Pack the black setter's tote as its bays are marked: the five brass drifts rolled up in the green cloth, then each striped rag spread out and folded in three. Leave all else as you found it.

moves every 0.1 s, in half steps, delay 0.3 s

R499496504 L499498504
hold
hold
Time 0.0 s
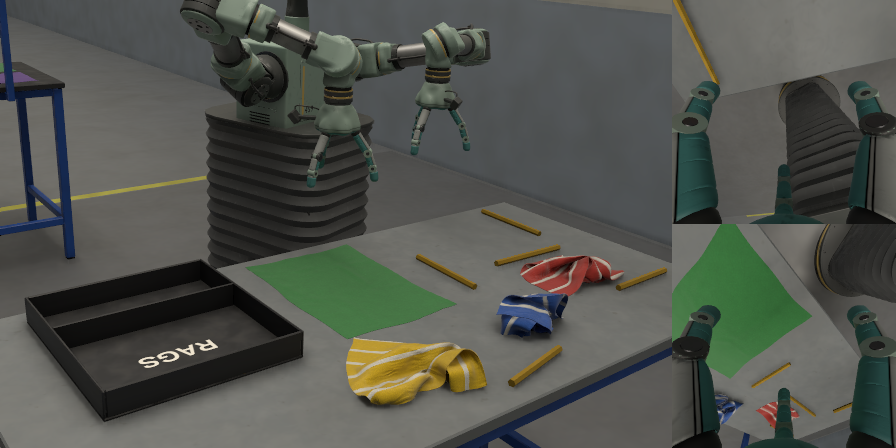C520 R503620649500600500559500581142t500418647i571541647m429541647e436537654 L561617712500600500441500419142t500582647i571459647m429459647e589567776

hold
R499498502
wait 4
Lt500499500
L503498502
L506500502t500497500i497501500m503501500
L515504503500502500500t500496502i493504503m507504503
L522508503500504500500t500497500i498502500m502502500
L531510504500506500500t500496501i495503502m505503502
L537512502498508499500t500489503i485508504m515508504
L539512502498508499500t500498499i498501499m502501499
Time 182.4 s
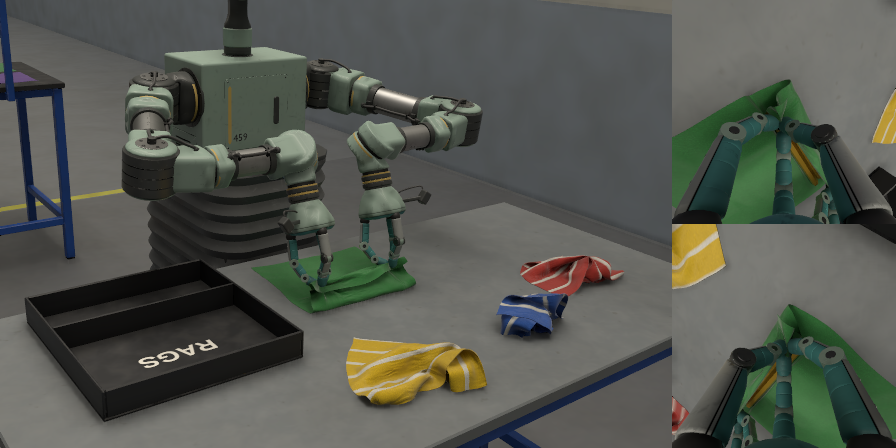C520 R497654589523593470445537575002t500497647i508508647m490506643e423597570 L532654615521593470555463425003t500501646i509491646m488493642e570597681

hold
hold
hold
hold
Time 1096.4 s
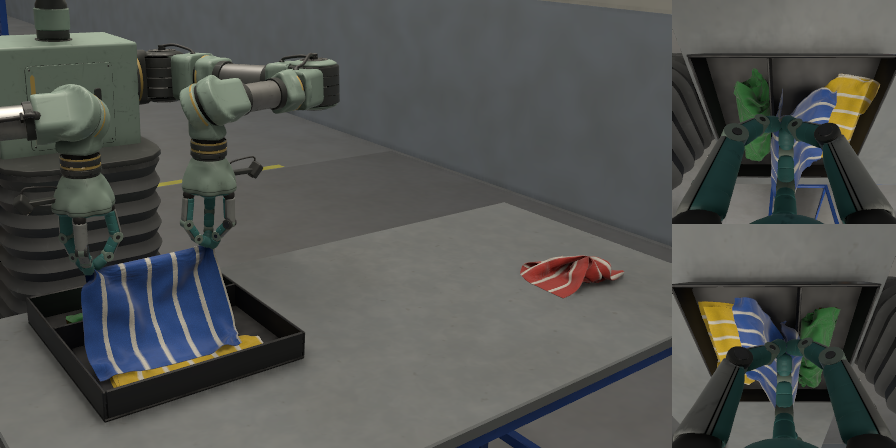C520 R406628535500600500490500599002t500495646i506507646m490506643e339572513 L449628567500600500592500460000t500504646i506492646m493499641e490568623

L497500505
hold
hold
hold
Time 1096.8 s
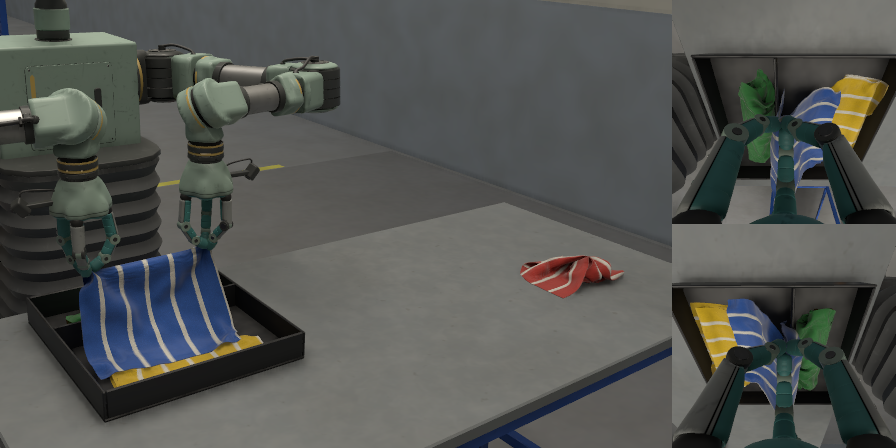C520 R404630537500600500489500599002t500495646i506507646m490506643e338573513 L448630568500600500592500460000t500504646i506492646m493499641e491569624

R498498503 L497498505
R497498508 L496498507
R493498515 L493500515
R490498520e504512501 L490500520
R485500526499498502500 L487500527498500499500
R485502531 L485502531
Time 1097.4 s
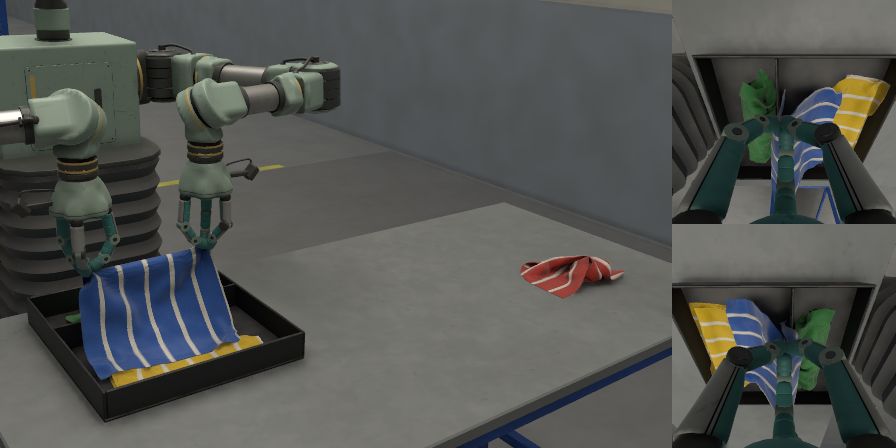C520 R404630538500600500489500599002t500495646i506507646m490506643e338573513 L447630569500600500592500460000t500504646i506492646m493499641e491570624

R484502532 L483502534
R483502534 L483504534
R484506532 L485508531
R484512528 L485514526
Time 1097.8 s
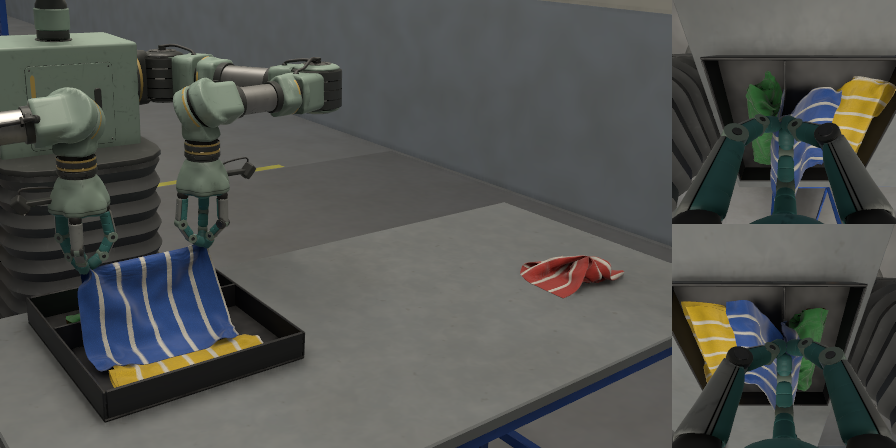C520 R402630541500600500489500599002t500495646i506507646m490506643e339575513 L445630573500600500592500460000t500504646i506492646m493499641e491570626

R486520522 L486520522
R489526517502500501500 L489526517502500501500
R493530510503500502500 L493530510503500502500
R499532502505500503500 L498530503505500503500
